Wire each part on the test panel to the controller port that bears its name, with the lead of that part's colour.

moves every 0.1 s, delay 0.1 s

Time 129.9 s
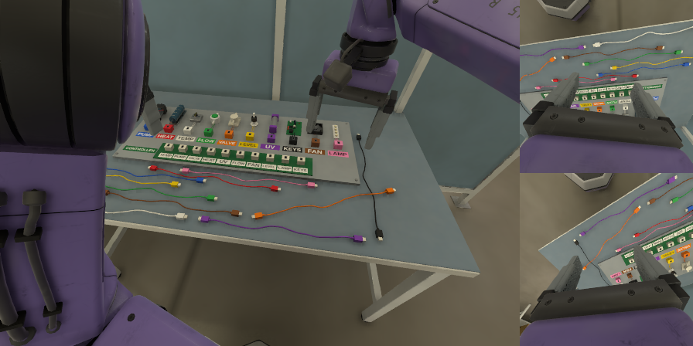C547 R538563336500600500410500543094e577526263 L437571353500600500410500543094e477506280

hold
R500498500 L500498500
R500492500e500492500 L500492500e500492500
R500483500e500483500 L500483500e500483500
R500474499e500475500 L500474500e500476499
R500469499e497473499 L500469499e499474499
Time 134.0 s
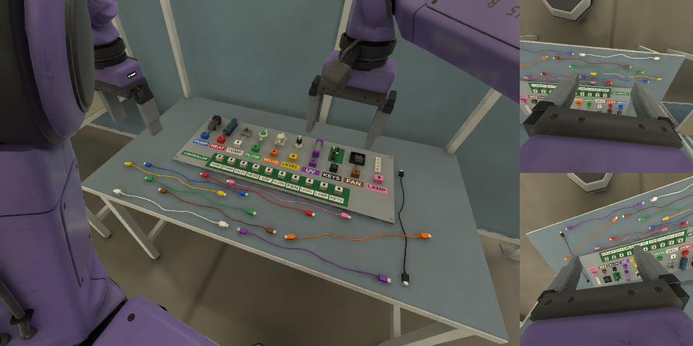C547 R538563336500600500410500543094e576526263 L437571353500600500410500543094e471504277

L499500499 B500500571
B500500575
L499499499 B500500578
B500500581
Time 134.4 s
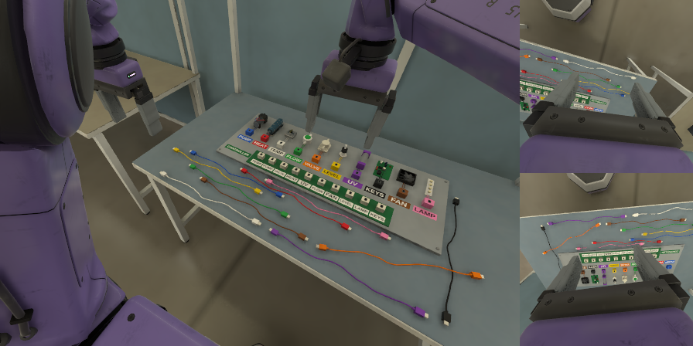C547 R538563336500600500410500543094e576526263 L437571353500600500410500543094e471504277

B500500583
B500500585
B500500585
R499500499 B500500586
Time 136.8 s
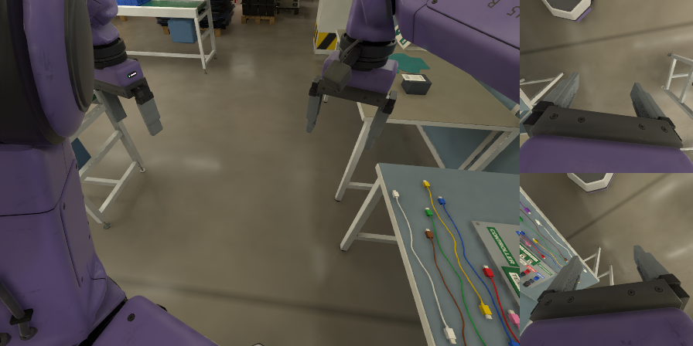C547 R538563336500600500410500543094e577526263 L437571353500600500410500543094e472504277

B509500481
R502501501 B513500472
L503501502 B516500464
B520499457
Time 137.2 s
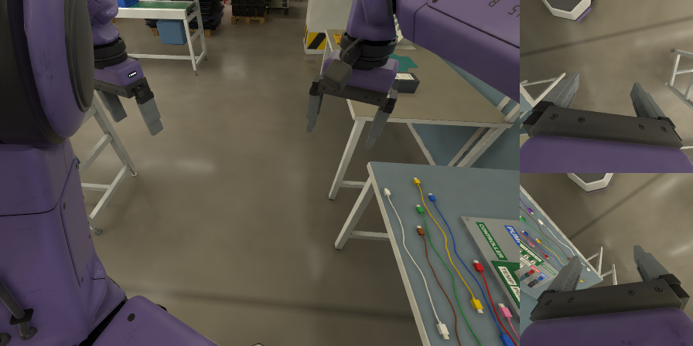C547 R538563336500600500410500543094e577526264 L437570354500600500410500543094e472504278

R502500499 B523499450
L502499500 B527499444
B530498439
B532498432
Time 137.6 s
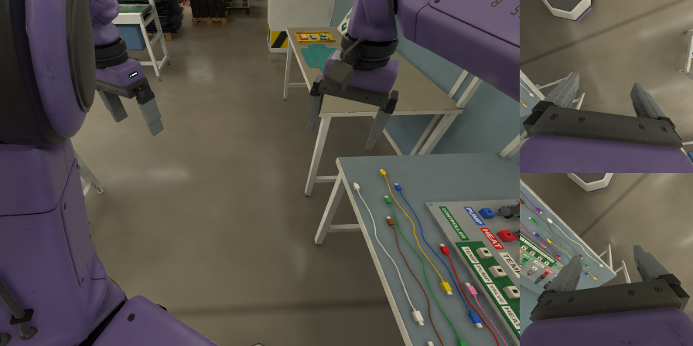C547 R538563336500600500410500543094e577526263 L438571354500600500410500543094e472504278

R502501501 L502500501 B534498428
B536497425
B538497421
B539497419
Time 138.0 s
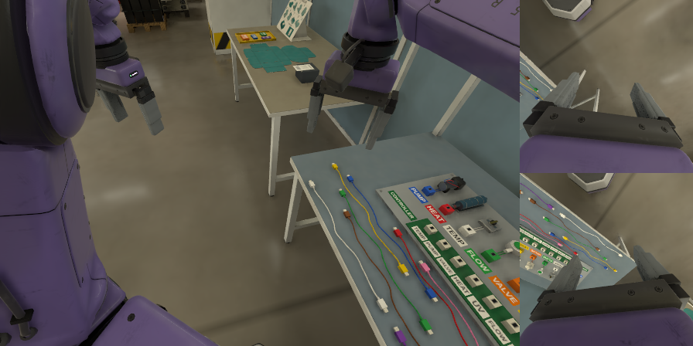C547 R539563336500600500410500543094e577526263 L438571354500600500410500543094e472504277

B539497418
B539497417
L501499499 B540497417
R501499498 B540497418
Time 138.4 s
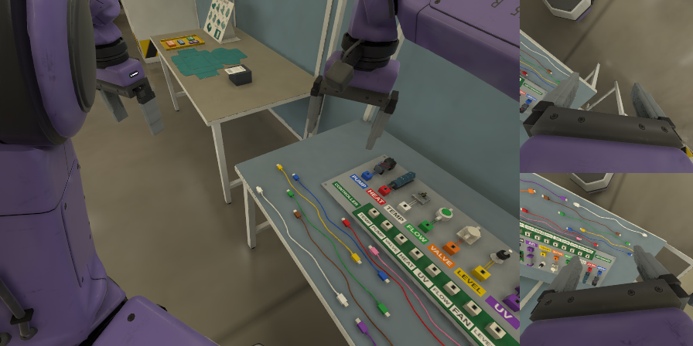C547 R539563336500600500410500543094e577526263 L438571354500600500410500543094e472504277

B538497419
B537497422
B535497426
B533497431
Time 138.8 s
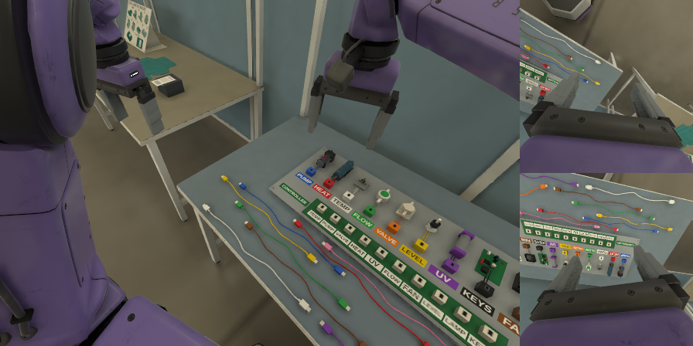C547 R539563336500600500410500543094e577526262 L438571354500600500410500543094e472504277

B531497436
B529498443
B525498449
B522498455
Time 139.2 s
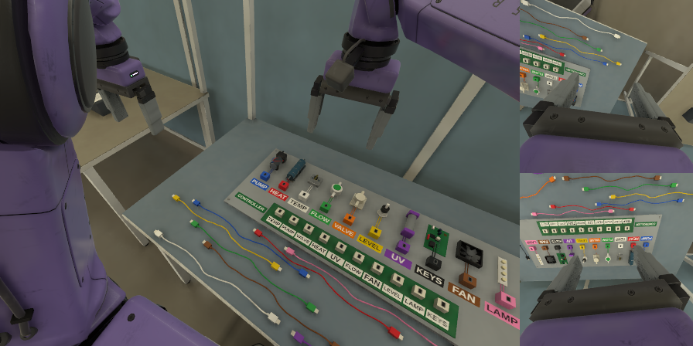C547 R539563336500600500410500543094e577526263 L438571354500600500410500543094e471504277

R498499499 L498499498 B519498461
B515499470
B511499477
L498500498 B507499484
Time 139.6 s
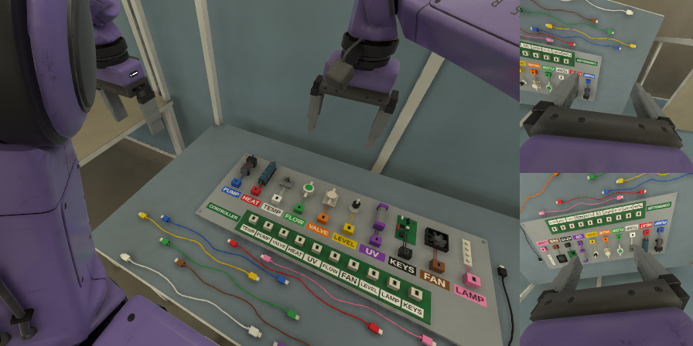C547 R538563336500600500410500543094e576526263 L438570354500600500410500543094e471504277

R497499499 L497500498 B503499491
hold
hold
hold
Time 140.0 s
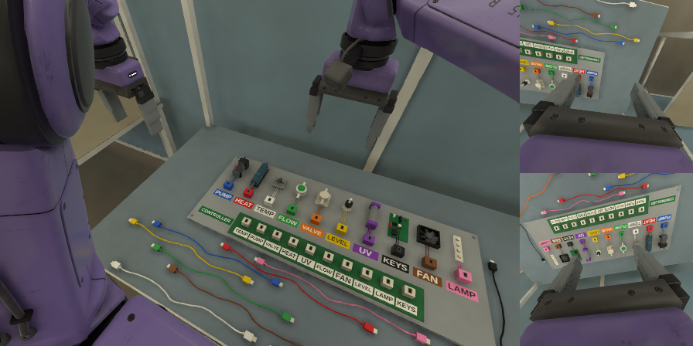C547 R538563336500600500410500543094e576526263 L437571353500600500410500543094e471504277

hold
hold
hold
hold
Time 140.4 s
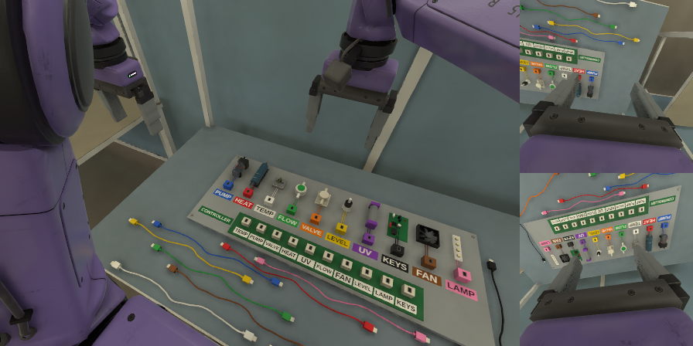C547 R538563336500600500410500543094e576526263 L437571353500600500410500543094e471504277

R500500499
hold
hold
hold
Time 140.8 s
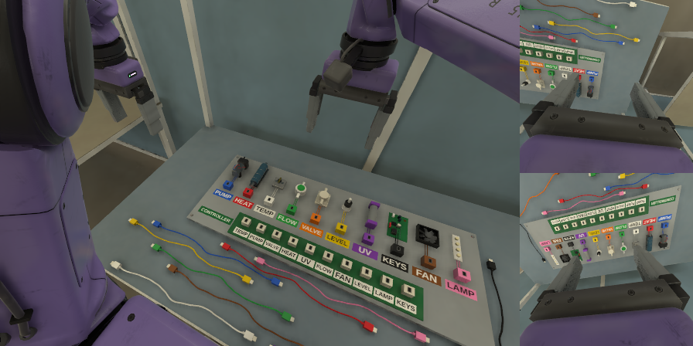C547 R538563336500600500410500543094e577526263 L437571353500600500410500543094e471504278

B500500500
R501501500500501499500
R503504501500503499500
R506508502501505497500
R509513503502507496500
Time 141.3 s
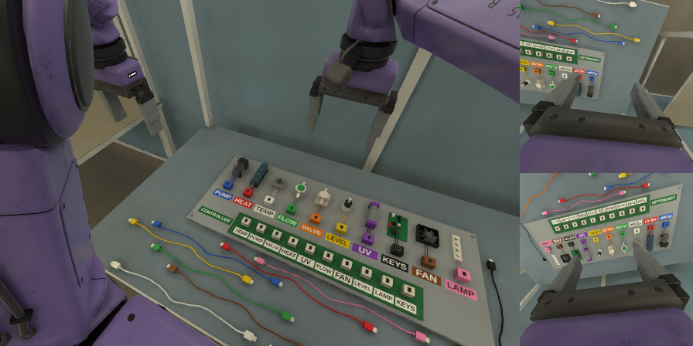C547 R539563336501600500410501545094e577526263 L437571353500600500410500543094e471504278

R512517504502509495500
R515521505503511494500
R519524505504514493500
R521528505504516492500
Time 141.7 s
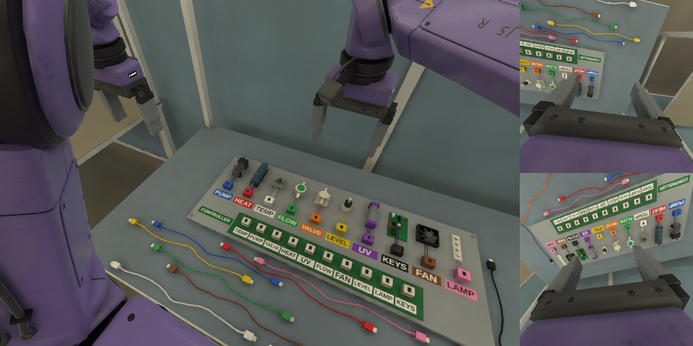C547 R542569337507600502416504554094e579527263 L437571353500600500410500543094e471504278

R523532505505517491500
R524535504506518491500e510504499
R525539503508519491500e512503498
R525542501509520492500e513504498
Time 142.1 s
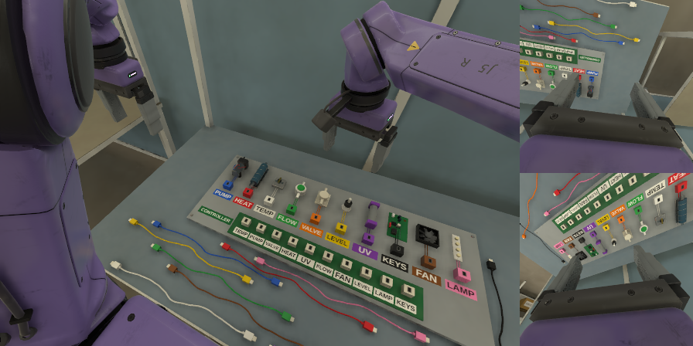C547 R550581339518598506430509571094e583529264 L437571353500600500410500543094e471504278

R526545499511521493500e515506498
R525548496512521494500e516508498
R523551495513519496500e518509497
R518554496515516500500e519510497
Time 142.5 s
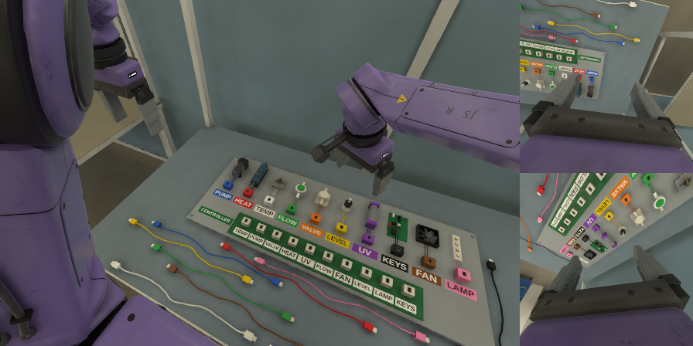C547 R560597339529595512451504587094e588531263 L437571353500600500410500543094e471504278

R509554501518510506500e521511496
R496549508519502512500e521512495
R483538514519494517500e520511494
R473527516518488521500e519510494
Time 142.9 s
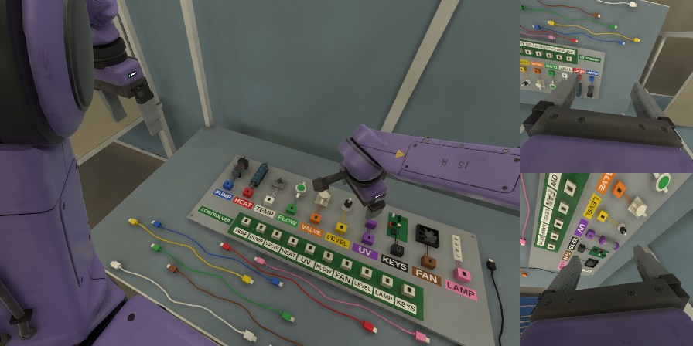C547 R564616340527592527464483592094e595535262 L437571353500600500410500543094e471504278

R465517515518485523500e518508493
R459507513519483524500e517507492
R454495512522479523500e515506491
R450480510525473520500e513502490
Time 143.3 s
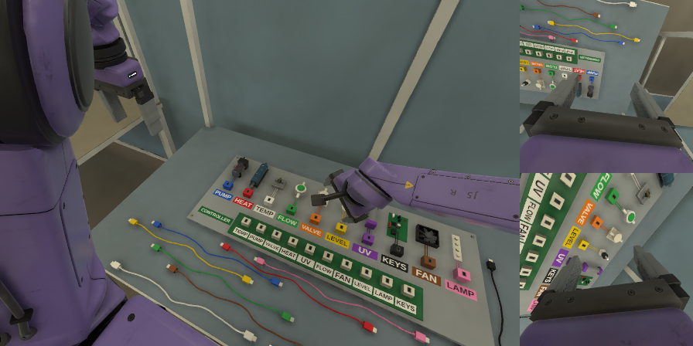C547 R552624345496587549459454578094e601538260 L437571353500600500410500543094e471504278

R443465502528465516500e509497489
R438458488528458511500e507493489
R435460467525452507500
R439470446519448502500e504490489
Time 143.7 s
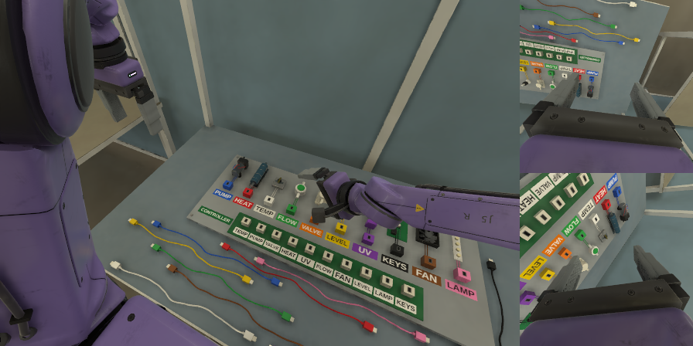C547 R533615346456563564448424540094e605537256 L437570353500600500410500543094e471504277

R450484428513446498500e502490489
R466500416507446492500e502490489
R485513410502447486500e502491489
R505523411499450481500e501491490
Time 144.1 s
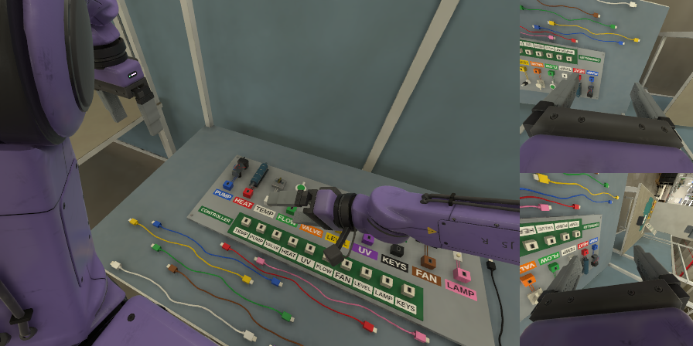C547 R514608322423554534439422487094e606534252 L437571353500600500410500543094e471504278

R525530417497454475500e501492491
R541533428497458471500e500492492
R554532440498463468500e500492492
R563529454499467467500e499493493
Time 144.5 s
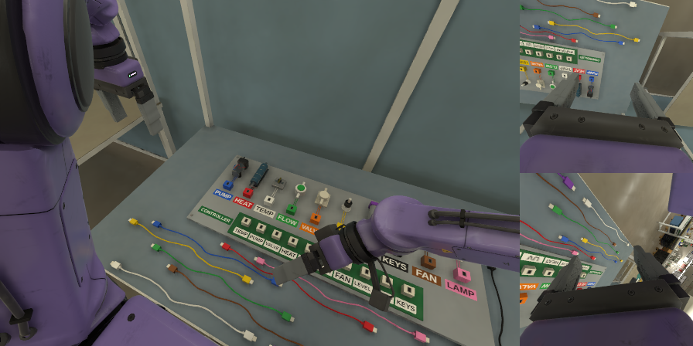C547 R520617291434575489438438452094e607531248 L437571353500600500410500543094e471504278

R567523467500472466500e499493493
R568517479502476466500e498494494
R565510490503479468500e498494495
R560504497504482471500e498495496
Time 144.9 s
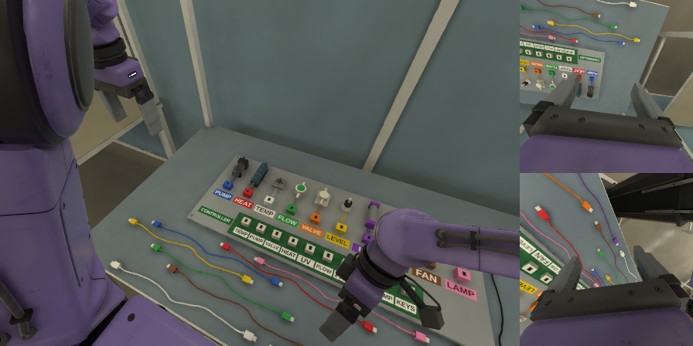C547 R544627277476593472439463429094e608529245 L437571353500600500410500543094e471504278

R553500503505485474500e498495497
R545497506506488477500e498495497
R537495508506490481500e498496498
R528494508505493485500e498497498
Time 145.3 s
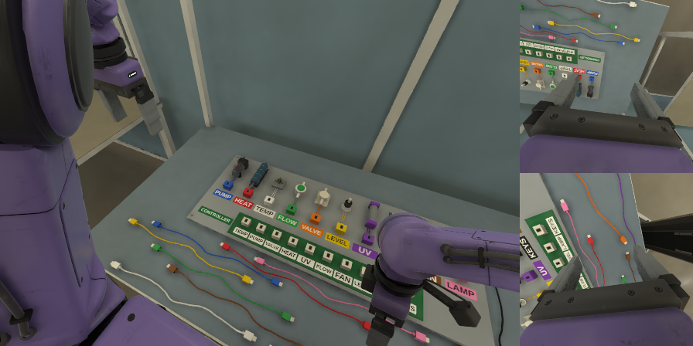C547 R564628277513596476446487417094e608528243 L437571353500600500410500543094e471504278

R519495507504495489500e498498499
R511497505503497493500
R505498503
hold
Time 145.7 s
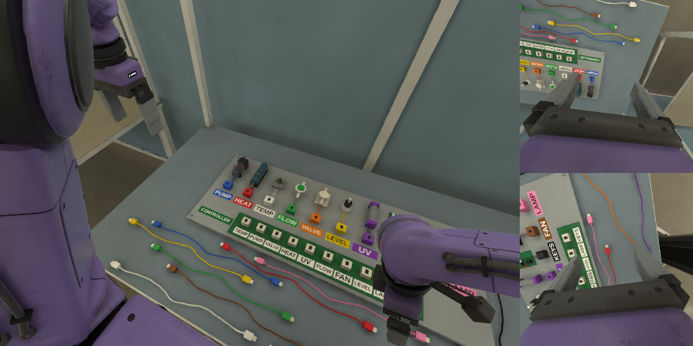C547 R572626279529594483451499413094e608527243 L437570353500600500410500543094e471504278

hold
hold
L500502499
L500508498497502502500e498500502
L501519494494504504500e496499505
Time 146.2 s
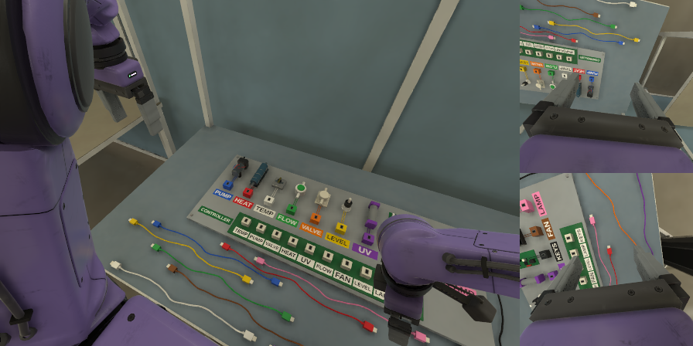C547 R572626279530594484452500412094e607526243 L437571353500600500410500543094e471504277

L501532490490508506500e493499508
L502544485486512509500e490500510
L504553481484518511500e487500513
L507557477483524513500e485501515
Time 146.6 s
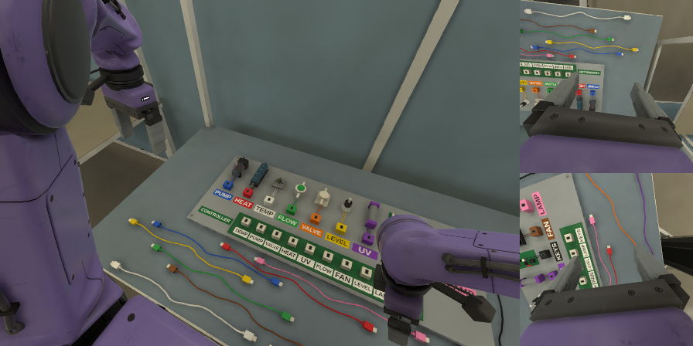C547 R572626279530594484452500412094e607526243 L438583349491599487415499553094e469504280

L510558476484531513500e483501516
L515556477486537512500e482502517
L521553481489543510500e480502517
L529549484492547507500e480503516
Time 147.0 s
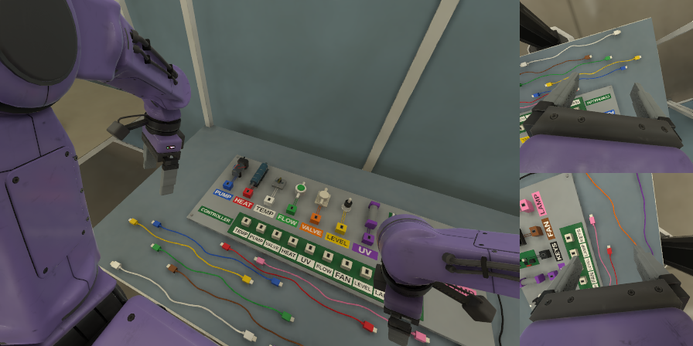C547 R572626279530594484452500412094e607526243 L442604341468591476443501582094e463504286

L537543488495549502500e480503515
L544536489498548498500e480503513
L548529490500546494500e481503512
L549523490501542492500e482503510
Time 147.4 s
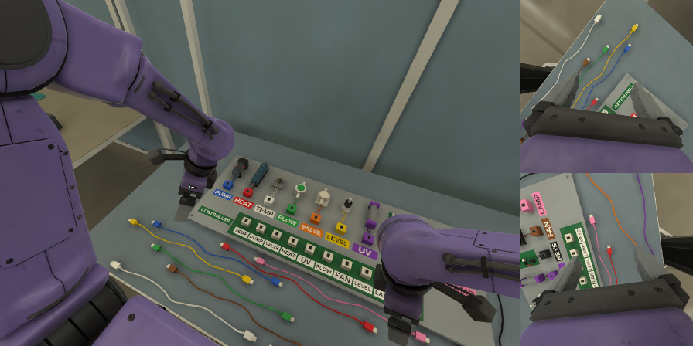C547 R572626279530594484452500412094e607526242 L456620337455589495499506600094e456506291

L546517490502536491500e484503508
L540511490502528491500e487503506
L529506492501520493500e490502504
L517503495501512496500e494501502
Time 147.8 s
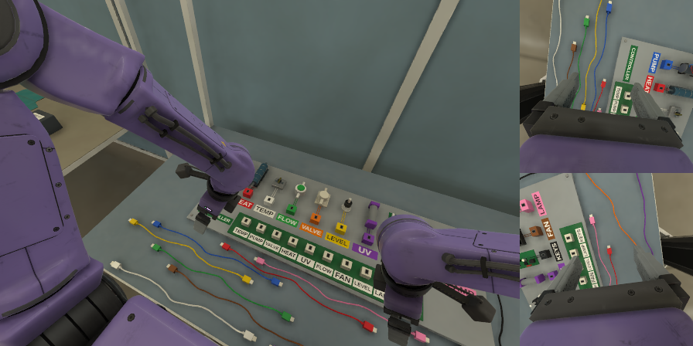C547 R572626279530594484452500412094e607527243 L472626333467593514542501591094e451507295

L507501498500505498500
hold
hold
hold
